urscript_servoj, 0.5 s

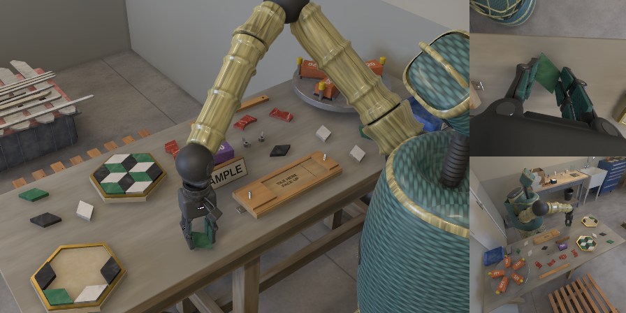R joints 134 24 51 119 -59 -59 -49, 590 -13 43, 0 -1 -100, 85 52 0, 42. Torso joints 484. Base. Camera 341 913 1039, 13 -78 -62, -99 -17 0
servoj([2.3422, 0.4144, 0.8936, 2.0847, -1.0291, -1.0368, -0.8465])
rq_move(160)
set_torso([0.484])
set_base([0.000, 0.000, 0.0000])

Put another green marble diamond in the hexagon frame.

servoj([2.3324, 0.3911, 0.9423, 1.9359, -0.9601, -1.1348, -1.0203])
rq_move(171)
set_base([0.000, 0.000, 0.0001])
